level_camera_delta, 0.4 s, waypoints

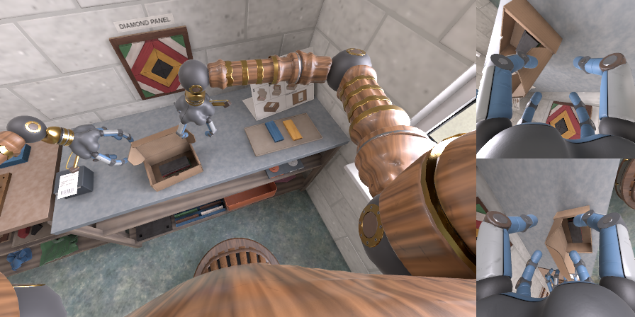R -170 594 511, -20 95 25, -58 9 -81, 101, tips 0 -60 179, 60 0 179, 0 60 179, -59 0 179. L -502 690 453, 45 84 31, -76 54 -36, 100, tips 0 59 179, 60 0 179, 0 -60 179, -60 0 179. Base. Camera 1693, 0 86 50, 100 0 0

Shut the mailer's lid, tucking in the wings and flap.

R538541563458526517499t500500500i501500500m500500500r500500500 L501500500500500500501t500499500i500500500m499500500r500501500 B500500500
